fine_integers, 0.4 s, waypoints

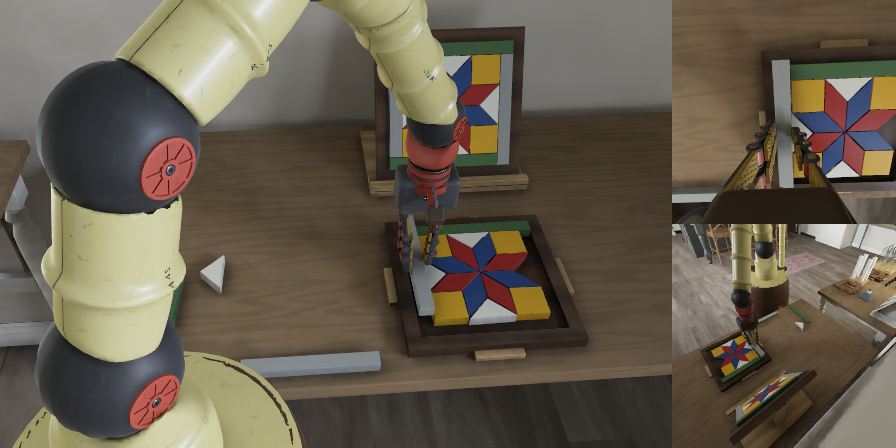R 421 -375 72, 0 1 -100, 0 -100 -1, 24. Base. Camera -317 -177 870, 72 -6 -70, -8 -100 0
42141,-37518,7163,-31352,5,-37,2367,0,0,0

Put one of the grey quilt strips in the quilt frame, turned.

41998,-37629,5714,-31353,4,-39,1614,5,-7,0
